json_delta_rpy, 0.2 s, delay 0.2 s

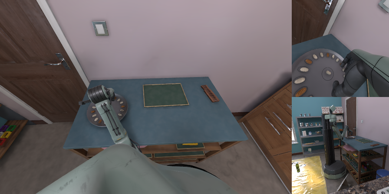R 126 567 908, 0 0 -100, 44 90 0, 37, tips 23 20 139, 21 97 143, 7 53 106, -14 46 89. Base. Camera 75 63 1500, 37 53 -76, 82 -58 0

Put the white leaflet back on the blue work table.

{"arm": {"grip": 1.00, "thumb": {"thumb_x": -1.2, "thumb_y": -0.3, "thumb_z": -0.4}, "index": {"index_x": 0.6, "index_y": 3.6, "index_z": -1.2}, "middle": {"middle_x": 0.0, "middle_y": 3.6, "middle_z": -2.1}, "ring": {"ring_x": 0.2, "ring_y": 8.8, "ring_z": -1.7}}}
